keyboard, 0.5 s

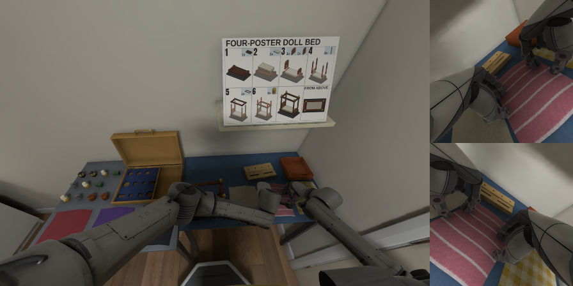R 393 764 348, -7 100 -1, -15 0 99, 28, tips 15 29 134, 25 73 135, 7 73 135, -11 44 71. L 259 764 347, 7 100 -1, -16 0 -99, 28, tips 15 -29 134, 26 -73 135, 7 -73 135, -11 -44 71. Base. Head -4 45. Camera 785, 0 71 71, 100 0 0

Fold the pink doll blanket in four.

R> f6 L> f3
